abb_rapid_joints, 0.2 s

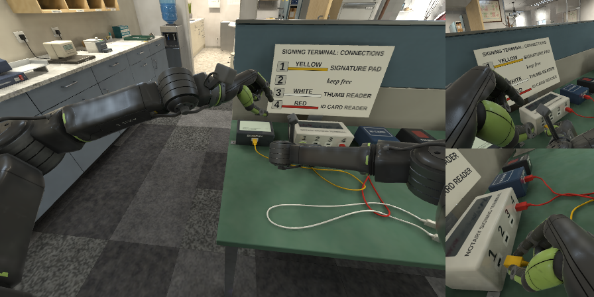R joints 94 25 -116 85 -143 95 8, 653 -253 37, 83 -14 -54, -16 -99 1, 2, tips 15 35 124, 16 59 126, 7 45 63, -10 43 56, -22 42 51. L joints 94 34 -76 106 -121 35 -109, 525 -63 260, 17 -71 -68, -80 31 -52, 16, tips 15 -26 124, 15 -69 126, 6 -44 74, -10 -40 66, -22 -39 59. Torso joints 273. Base. Head 5 39. Camera 109 8 453, 77 7 -63, 9 -100 0
T_ROB_R: MoveAbsJ [94.2,25.2,-115.6,84.7,-143.2,95.4,7.5], vmax, fine, tool0;
T_ROB_R: g_MoveTo 2.1;
T_ROB_R: Set_thumb [15.2,35.1,124.0];
T_ROB_R: Set_index [15.9,59.4,125.6];
T_ROB_R: Set_middle [6.7,45.1,62.6];
T_ROB_R: Set_ring [-10.5,42.8,56.0];
T_ROB_R: Set_little [-22.0,42.1,51.2];
T_ROB_L: MoveAbsJ [94.3,34.3,-76.3,105.6,-121.3,35.2,-109.1], vmax, fine, tool0;
T_ROB_L: g_MoveTo 15.7;
T_ROB_L: Set_thumb [15.2,-25.5,124.5];
T_ROB_L: Set_index [15.3,-68.8,125.7];
T_ROB_L: Set_middle [6.5,-43.7,74.3];
T_ROB_L: Set_ring [-10.1,-40.3,66.3];
T_ROB_L: Set_little [-21.7,-39.4,59.1];
Set_torso [272.8];
Set_base [0.0,0.0,0.0];
Set_head [5.4,39.0];

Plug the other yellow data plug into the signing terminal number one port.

T_ROB_R: MoveAbsJ [94.5,25.9,-115.7,86.5,-143.2,96.3,8.1], vmax, fine, tool0;
T_ROB_R: g_MoveTo 0.0;
T_ROB_R: Set_thumb [16.1,43.8,121.7];
T_ROB_R: Set_index [17.1,50.2,122.6];
T_ROB_R: Set_middle [6.6,45.1,62.6];
T_ROB_R: Set_ring [-10.7,43.1,55.7];
T_ROB_R: Set_little [-21.5,42.1,51.3];
T_ROB_L: g_MoveTo 15.3;
T_ROB_L: Set_thumb [14.9,-24.7,124.4];
T_ROB_L: Set_index [15.2,-68.5,125.6];
T_ROB_L: Set_middle [6.5,-43.1,73.8];
T_ROB_L: Set_ring [-10.1,-40.4,65.7];
T_ROB_L: Set_little [-21.9,-39.7,58.6];
Set_base [-0.1,0.0,0.0];
Set_head [5.3,39.0];
